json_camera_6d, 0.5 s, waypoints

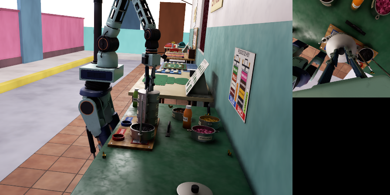R 16 -61 1508, -6 97 25, 61 23 -76, 25. Base. Camera 548, 5 -97 -25
{"arm": {"position": [0.016, -0.061, 1.508], "rotation": [0.788, -0.108, 0.605, 0.612, 0.233, -0.756], "gripper": 0.025}, "base": [0.000, 0.000, 0.000]}

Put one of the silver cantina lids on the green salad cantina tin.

{"arm": {"position": [0.016, -0.060, 1.508], "rotation": [0.789, -0.108, 0.605, 0.612, 0.234, -0.756], "gripper": 0.045}, "base": [0.000, 0.000, 0.000]}
